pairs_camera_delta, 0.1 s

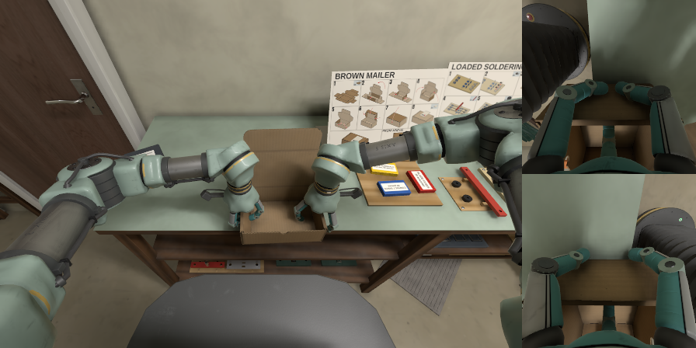R 166 130 672, 3 65 76, -46 68 -57, 66, tips 0 -40 147, 35 20 146, -37 21 147. L -53 129 661, -1 66 75, -53 -64 56, 21, tips 0 19 143, 13 -3 141, -20 -12 145. Base. Head 0 49. Camera 1461, 0 -66 -75

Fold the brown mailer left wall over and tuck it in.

R: position x=+1 y=+6 z=+6 rotation rx=-0.1 ry=+1.2 rz=-0.9 grip=+7 thumb thumb_x=+0 thumb_y=+0 thumb_z=+0 index index_x=+0 index_y=+0 index_z=+0 middle middle_x=-9 middle_y=+2 middle_z=+2 | L: position x=+1 y=-1 z=-1 rotation rx=+0.0 ry=+0.0 rz=+0.2 grip=-21 thumb thumb_x=+0 thumb_y=-13 thumb_z=-7 index index_x=-15 index_y=+4 index_z=-9 middle middle_x=+24 middle_y=+15 middle_z=-14 | base forward=+0 left=+0 turn_left=+0.0
